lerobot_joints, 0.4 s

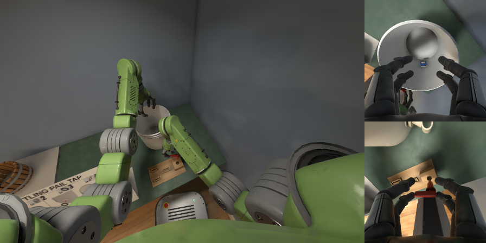R joints -33 -36 85 59 125 144 -107, 364 -3 160, -6 0 -100, -10 -100 0, 40, tips 18 -28 147, 18 28 146, -18 31 147, -18 -31 147. L joints -6 24 61 28 117 157 -96, 599 120 278, -5 -7 -100, 80 -60 0, 52, tips 18 34 147, 18 -34 147, -18 -34 147, -18 34 147. Torso joints 724. Base. Camera 105 -11 821, 57 -9 -82, -15 -99 0
{"right_j1.pos": -33.1, "right_j2.pos": -35.7, "right_j3.pos": 84.6, "right_j4.pos": 59.4, "right_j5.pos": 125.3, "right_j6.pos": 143.6, "right_j7.pos": -107.2, "right_grip.pos": 31, "right_thumb_x.pos": 18.3, "right_thumb_y.pos": -27.9, "right_thumb_z.pos": 146.7, "right_index_x.pos": 18.4, "right_index_y.pos": 27.6, "right_index_z.pos": 146.3, "right_middle_x.pos": -18.4, "right_middle_y.pos": 30.8, "right_middle_z.pos": 147.2, "right_ring_x.pos": -18.4, "right_ring_y.pos": -30.9, "right_ring_z.pos": 147.3, "left_j1.pos": -6.5, "left_j2.pos": 24.1, "left_j3.pos": 61.3, "left_j4.pos": 28.4, "left_j5.pos": 117.3, "left_j6.pos": 156.6, "left_j7.pos": -95.7, "left_grip.pos": 41, "left_thumb_x.pos": 18.4, "left_thumb_y.pos": 34.0, "left_thumb_z.pos": 146.7, "left_index_x.pos": 18.4, "left_index_y.pos": -33.9, "left_index_z.pos": 146.7, "left_middle_x.pos": -18.4, "left_middle_y.pos": -33.7, "left_middle_z.pos": 146.6, "left_ring_x.pos": -18.4, "left_ring_y.pos": 33.9, "left_ring_z.pos": 146.7, "t1.pos": 724.4, "forward.pos": 0.0, "left.pos": 0.0, "turn_left.pos": 0.0}

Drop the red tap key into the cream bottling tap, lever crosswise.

{"right_j1.pos": -27.5, "right_j2.pos": -30.8, "right_j3.pos": 80.1, "right_j4.pos": 64.2, "right_j5.pos": 121.7, "right_j6.pos": 149.3, "right_j7.pos": -77.4, "right_grip.pos": 32, "right_thumb_x.pos": 18.3, "right_thumb_y.pos": -27.9, "right_thumb_z.pos": 146.8, "right_index_x.pos": 18.4, "right_index_y.pos": 28.0, "right_index_z.pos": 146.2, "right_middle_x.pos": -18.4, "right_middle_y.pos": 19.3, "right_middle_z.pos": 144.2, "right_ring_x.pos": -18.4, "right_ring_y.pos": -19.4, "right_ring_z.pos": 144.4, "left_j1.pos": -6.5, "left_j2.pos": 24.1, "left_j3.pos": 61.3, "left_j4.pos": 28.5, "left_j5.pos": 117.3, "left_j6.pos": 156.6, "left_j7.pos": -95.7, "left_grip.pos": 41, "left_thumb_x.pos": 18.4, "left_thumb_y.pos": 34.1, "left_thumb_z.pos": 146.7, "left_index_x.pos": 18.4, "left_index_y.pos": -34.0, "left_index_z.pos": 146.6, "left_middle_x.pos": -18.4, "left_middle_y.pos": -33.5, "left_middle_z.pos": 146.6, "left_ring_x.pos": -18.4, "left_ring_y.pos": 33.2, "left_ring_z.pos": 146.4, "t1.pos": 724.8, "forward.pos": 0.0, "left.pos": -0.1, "turn_left.pos": 0.0}
